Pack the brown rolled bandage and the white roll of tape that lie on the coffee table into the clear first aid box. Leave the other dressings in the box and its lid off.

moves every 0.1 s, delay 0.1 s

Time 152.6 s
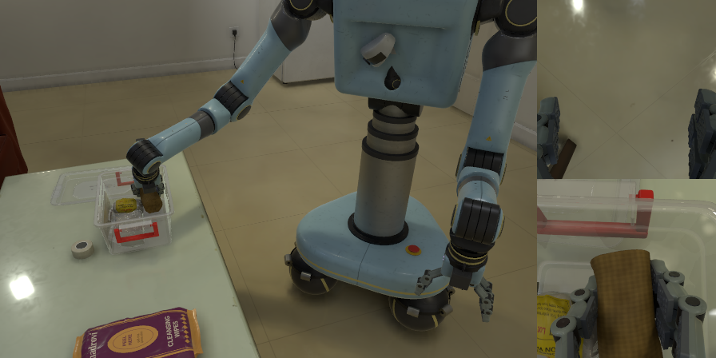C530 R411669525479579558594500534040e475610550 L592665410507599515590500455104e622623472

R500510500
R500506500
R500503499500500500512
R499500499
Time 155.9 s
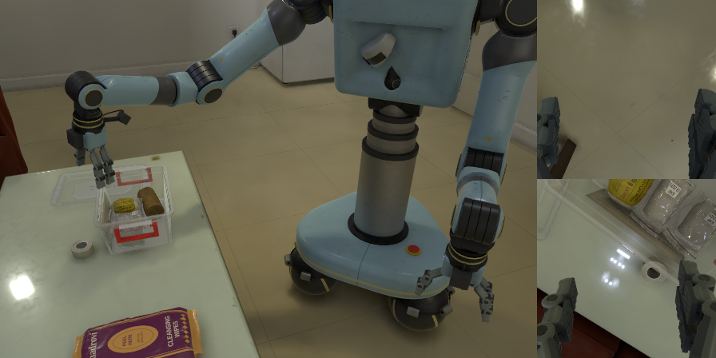C530 R390632488482598513572522434084e458590533 L592665410507599515590500455104e622622472

R487492473488528497500
R487492472489526497500
R490493477492520498500
R492495484495512499500
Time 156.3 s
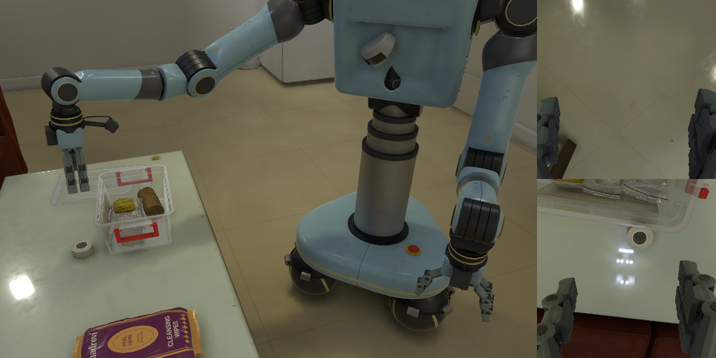C530 R385630476490600502538505408084e455579521 L592665410507599515590500455104e622622472

R496497491497505500500
hold
hold
R499499501500500500500
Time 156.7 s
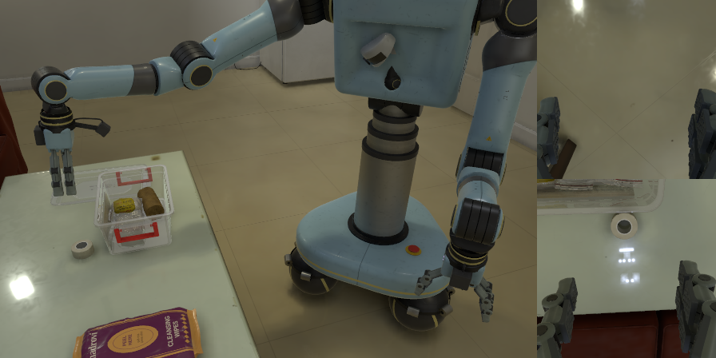C530 R383628472491600498527500404084e455574516 L592665410507599515590500455104e622623472

hold
hold
R500500500 L501500500
R501505501e500507500 L501505501e500505501
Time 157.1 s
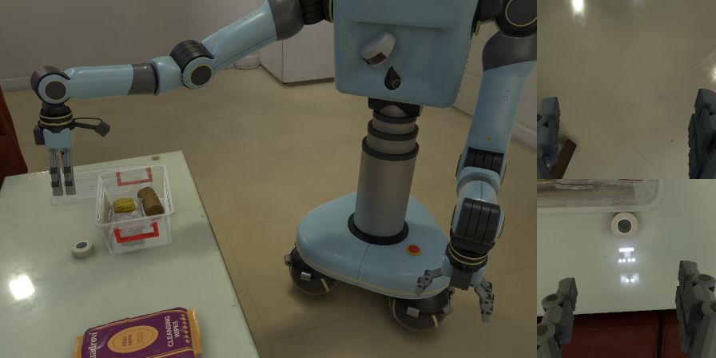C530 R383628472492600498527500404084e455573516 L592665410507599515590500455104e623622472

R501512501e499517501 L501512501e500513501
R500521501e498526502 L500521502e499520501
R500526500501500500500e498529501 L501530503501500499500e500523502
R501526500e498529501 L503535506503500498500e501524502
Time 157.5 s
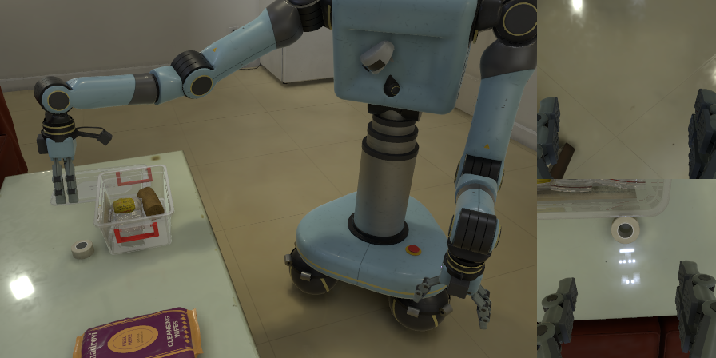C530 R383635472492600498527501404084e454580517 L592672411508599515590500455104e623627472

R501522500e497528502 L504533507503500498500e501523502
R500519501e497527503 L504529507503500499500e502523502
R500519501e496527503 L503528507503500499500e502523502
R500521500e497527503 L504531507503500499500e501524503
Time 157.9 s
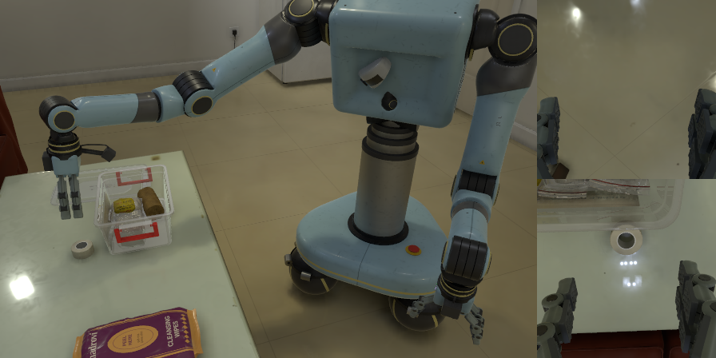C530 R383645472492600499527502404084e454592518 L594687414510598520589500455104e623637473

R500520500e496527503 L504530508503500499500e501524503
R500519500e496527504 L504531509503500498500e501524503
R500518500e496526504 L504530508503500498500e500524503
R500517500499500499500e496526504 L504529508503500499500e501523503
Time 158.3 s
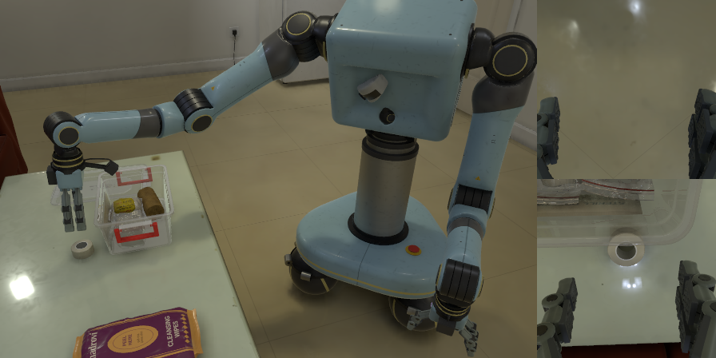C530 R383654472491600499527502404084e452604519 L596701417513596524589500455104e624648474

R500512500e495524505 L504523507502500499500e502523502
R500505500499500500500e496517504 L502513504e500517502
L500504501
R500498500 L500500500500500500500
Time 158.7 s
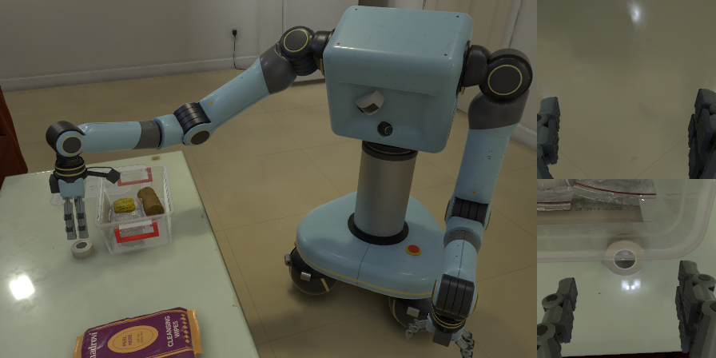C530 R383659472492600498527500404084e450614521 L597709420514595527589500455104e624657475

hold
R500501500
hold
R500504501500500500486
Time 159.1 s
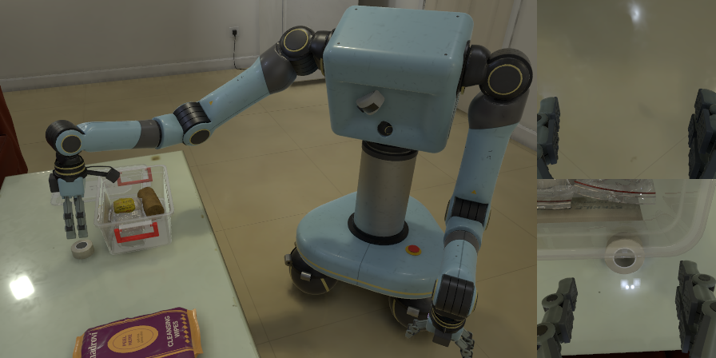C530 R383658472492600498527500404084e450614521 L597709420514595527589500455104e624657475

R498511501
R496520500
R495527499
R495531500
